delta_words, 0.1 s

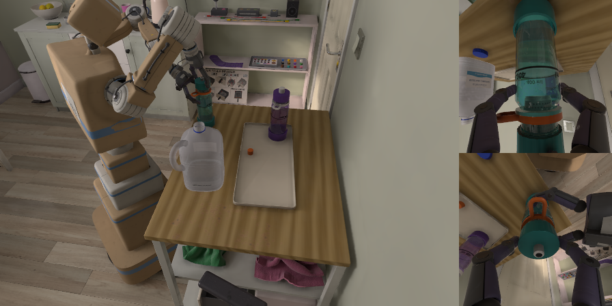R -132 623 1176, 20 97 17, -62 -1 78, 59, tips 0 -33 146, 0 43 146. L -138 702 1181, 70 55 -45, 55 -1 84, 65, tips 0 45 146, 0 -37 146. Base. Camera 847, -2 66 75, 100 3 0

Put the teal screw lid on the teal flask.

R up 1 tipaway 0 close 15t500509498i500485498 L away 1 tipaway 0 close 15t500463491i500552476 B500500500
